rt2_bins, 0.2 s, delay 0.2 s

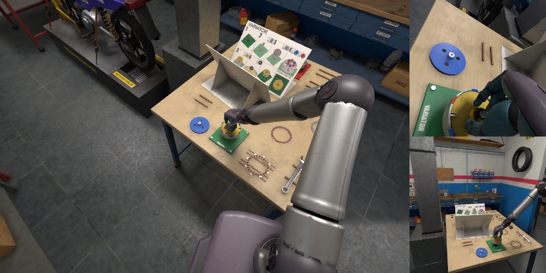R 576 257 107, 0 0 -100, 65 76 0, 11, tips 15 28 124, 15 65 125, 7 43 74, -10 40 66, -21 39 60. Base. Camera 8 180 911, 50 18 -85, 34 -94 0

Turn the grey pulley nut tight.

0 137 127 128 128 128 128 225 128 128 128 128 127 128 128 128 128 128 128 128 128 128 128 128 128 128
